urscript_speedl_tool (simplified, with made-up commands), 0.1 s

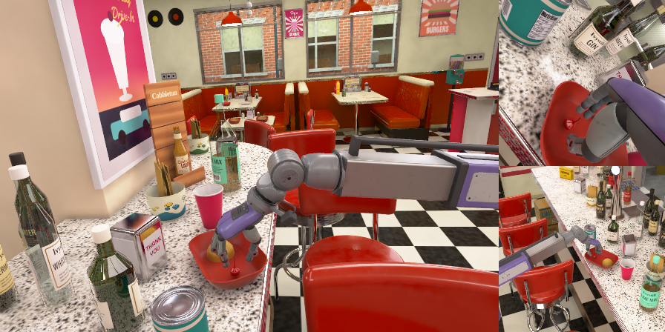R -57 416 603, -2 98 17, -99 0 -13, 36, tips 15 22 122, 21 73 123, 4 73 123, -12 74 120, -27 75 108. Camera 1493, -2 32 95, 100 7 0

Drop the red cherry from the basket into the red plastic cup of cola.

speedl(in_tool([0.003, 0.013, 0.058, 0.00, 0.00, 0.00]), a=5)
rq_move(156)
set_thumb([0.000, 0.000, 0.000])
set_index([0.000, 0.000, 0.000])
set_middle([0.000, 0.000, 0.000])
set_ring([0.000, 0.000, 0.000])
set_little([0.000, 0.000, 0.000])
